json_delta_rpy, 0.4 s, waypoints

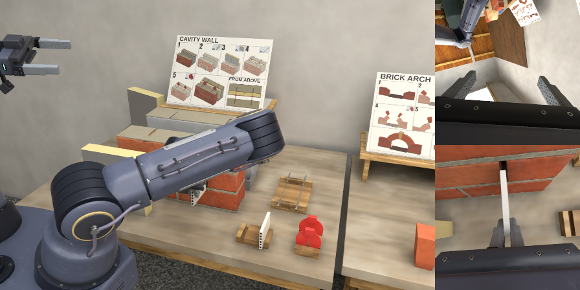R 515 -165 123, 50 4 -87, 7 -100 0, 8. L 318 69 571, 48 -87 -7, 85 45 27, 110. Base. Camera -339 -636 766, 82 37 -44, 41 -91 -2

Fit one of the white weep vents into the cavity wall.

{"right": {"position": {"x": 4.9, "y": -0.7, "z": 0.0}, "grip": 0.00}, "left": {"position": {"x": 0.3, "y": 0.1, "z": -0.1}}, "base": {"forward": -0.1, "left": 0.0, "turn_left": 0.0}}
